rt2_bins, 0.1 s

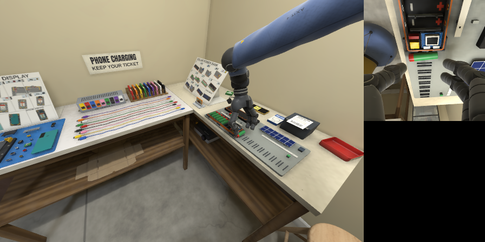R 706 -76 62, -19 -32 -93, 74 -67 8, 70, tips 0 -47 177, 15 46 178, -15 45 178. Camera 136 31 476, 74 31 -60, 38 -92 0

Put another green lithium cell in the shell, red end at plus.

0 128 128 124 128 128 128 139 128 128 128 128 128 128 128 128 128
